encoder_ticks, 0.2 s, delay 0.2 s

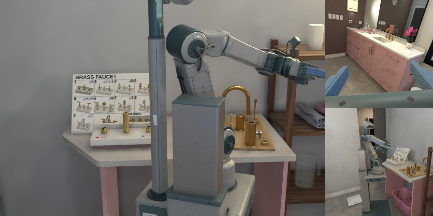R joints 23 -30 -18 141 -101 75 -83, 106 -356 420, -35 -94 -7, -91 32 26, 110. Torso joints 496. Base. Camera -1219 -292 706, 89 34 -29, 35 -94 -2
2313,1707,1848,3655,896,2899,1101,110,496,0,0,2048

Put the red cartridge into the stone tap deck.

2313,1706,1847,3656,895,2898,1100,110,496,28,2,2153
